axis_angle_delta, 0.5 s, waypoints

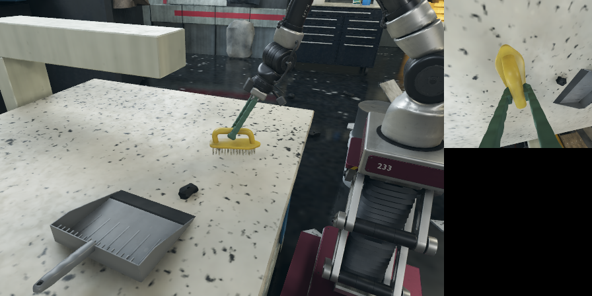R 141 -485 884, 27 -40 -88, 91 40 10, 22. Camera 952 -159 1309, -80 -36 -48, -42 91 2

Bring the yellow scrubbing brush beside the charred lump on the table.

position: 5.9 -1.5 0.4; rotation: -0.01 0.02 -1.00 21.6; gripper: 0.0
